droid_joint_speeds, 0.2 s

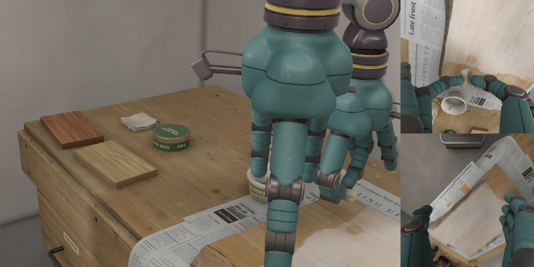R joints -27 51 -9 79 -14 58 -62, 751 58 233, 0 0 -100, 0 100 0, 202, tips 0 -119 232, 37 116 235, 0 116 235, -37 116 235. L joints 1 61 -22 59 -1 57 53, 865 360 95, 0 0 -100, -45 -89 0, 17, tips 0 24 208, 37 -156 214, 0 -21 211, -37 -156 213. Torso joints 231. Camera 740 -569 598, -14 90 -40, 99 17 3

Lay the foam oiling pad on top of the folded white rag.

[0.00, -0.01, 0.00, 0.01, 0.00, 0.00, 0.00, 0.00, 0.000, 0.000, 0.000, 0.000, 0.000, 0.000, 0.000, 0.000, 0.000, 0.000, 0.000, 0.000, -0.03, -0.15, -0.01, 0.24, -0.02, -0.08, -0.03, 0.93, 0.000, 0.000, 0.000, 0.000, -0.006, -0.007, 0.000, 0.000, 0.000, 0.000, -0.008, -0.007, 0.000]
